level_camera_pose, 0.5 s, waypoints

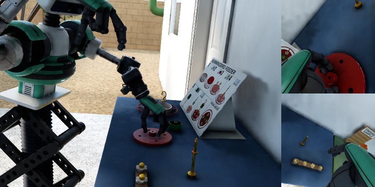R -99 80 723, 0 100 0, 96 0 -26, 96, tips 15 -12 123, 23 106 124, 6 106 125, -10 40 66, -21 39 60. L 75 433 1005, 0 100 0, -93 0 36, 39, tips 15 -19 125, 24 -73 126, 6 -73 125, -10 -40 66, -22 -39 59. Base. Camera 463, 2 27 96, 100 -7 0
R475520431500600500596500474096t500500500i500500500m500500500r500500500l500500500 L519608501500600500407500536039t500500500i500500500m500500500r500500500l500500500 B500500500

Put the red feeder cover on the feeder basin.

Ri499500500m499500500 L519609501500600500407500536021t500492500i500512500m500510500
